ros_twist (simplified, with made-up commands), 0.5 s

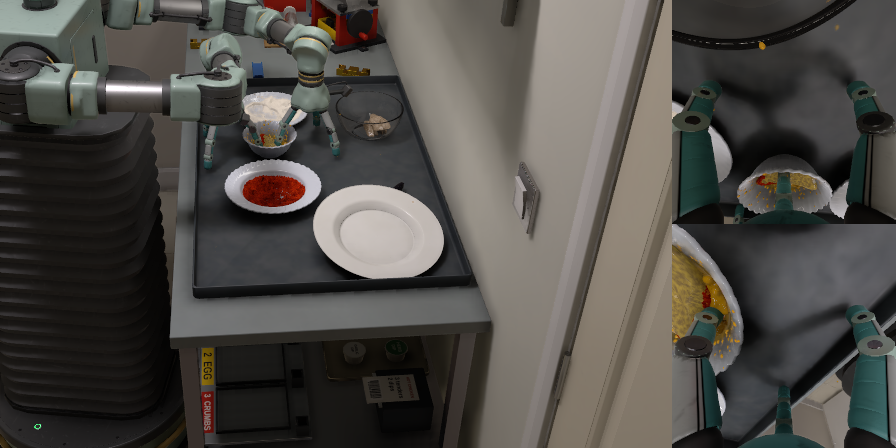R 362 125 26, 0 0 -100, -98 -20 0, 142, tips 0 -80 147, 71 41 147, -71 41 147. L 556 190 26, 0 0 -100, 80 -59 0, 142, tips 0 82 147, 72 -41 146, -69 -40 148. Base. Camera 709 -1645 1108, -4 81 -59, 100 7 3

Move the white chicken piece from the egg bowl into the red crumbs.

right_twist: {linear: {x: 0.000, y: 0.000, z: 0.000}, angular: {x: 0.00, y: 0.00, z: 0.00}}
right_gripper: {position: 0.142}
right_thumb: {thumb_x: 0.000, thumb_y: -0.003, thumb_z: -0.002}
right_index: {index_x: 0.000, index_y: 0.000, index_z: 0.000}
right_middle: {middle_x: 0.000, middle_y: 0.000, middle_z: 0.000}
left_twist: {linear: {x: 0.000, y: 0.000, z: 0.000}, angular: {x: 0.00, y: 0.00, z: 0.00}}
left_gripper: {position: 0.142}
left_thumb: {thumb_x: 0.000, thumb_y: 0.000, thumb_z: 0.000}
left_index: {index_x: 0.000, index_y: 0.000, index_z: 0.000}
left_middle: {middle_x: -0.006, middle_y: -0.003, middle_z: -0.003}
cmd_vel: {linear: {x: 0.000, y: 0.000}, angular: {z: 0.000}}
